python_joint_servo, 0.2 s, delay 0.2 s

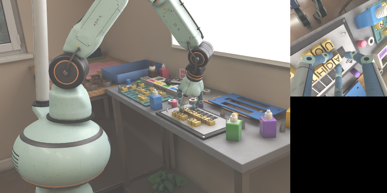R joints 28 27 115 36 50 -86, 372 -101 37, 1 44 -90, 87 44 22, 36, tips 0 -26 146, 22 13 146, -23 14 147. Torso joints 259. Base. Camera -303 -1029 471, 45 84 -31, 86 -50 -9
arm.servo_j([0.493, 0.467, 2.003, 0.635, 0.874, -1.509])
arm.gripper.move(0.036)
arm.move_thumb(0.000, -0.026, 0.146)
arm.move_index(0.022, 0.013, 0.146)
arm.move_middle(-0.023, 0.014, 0.147)
torso.move(0.259)
base.move(0.000, 0.000, 0.000)

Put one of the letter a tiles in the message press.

arm.servo_j([0.492, 0.465, 1.999, 0.632, 0.880, -1.503])
arm.gripper.move(0.037)
arm.move_thumb(0.000, -0.027, 0.147)
arm.move_middle(-0.024, 0.014, 0.147)
